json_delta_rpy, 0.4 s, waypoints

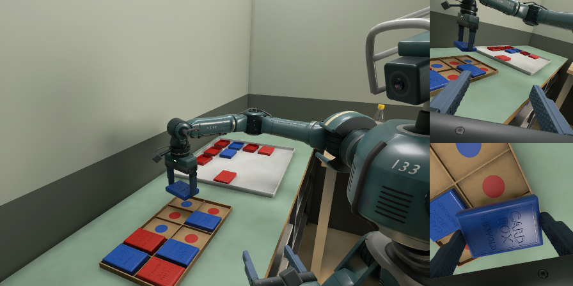R 536 -359 95, 0 0 -100, 63 -78 0, 98. L 382 46 142, 0 -100 0, -100 0 0, 80. Base. Camera 566 461 549, -16 -93 -34, -98 17 0

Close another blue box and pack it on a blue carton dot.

{"right": {"position": {"x": 56.4, "y": 67.6, "z": -7.9}, "rotation": {"roll": -0.3, "pitch": -0.3, "yaw": 15.7}, "grip": 0.79}, "left": {"position": {"x": 0.2, "y": 0.3, "z": -0.4}}, "base": {"forward": 0.1, "left": 0.0, "turn_left": 0.0}}
